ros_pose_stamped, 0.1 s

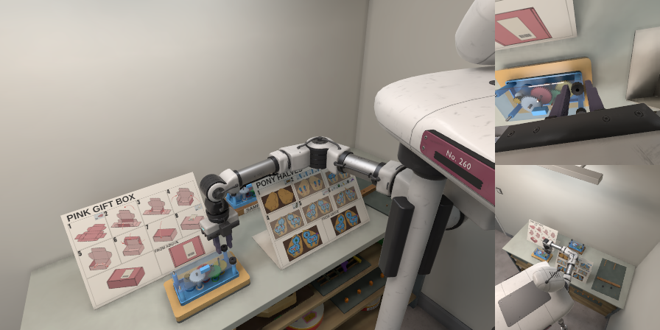R 393 551 96, 0 0 -100, 55 -84 0, 29. Base. Camera -270 436 730, 89 2 -46, -3 -100 -9
pose: {position: {x: 0.3934, y: 0.5515, z: 0.0960}, orientation: {x: -0.958, y: -0.287, z: 0.000, w: 0.000}}
gripper: {position: 0.0294}
base: {forward: 0.0000, left: 0.0000, turn_left: 0.000}

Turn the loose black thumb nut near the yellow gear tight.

pose: {position: {x: 0.3933, y: 0.5513, z: 0.0957}, orientation: {x: -0.858, y: -0.513, z: 0.000, w: 0.000}}
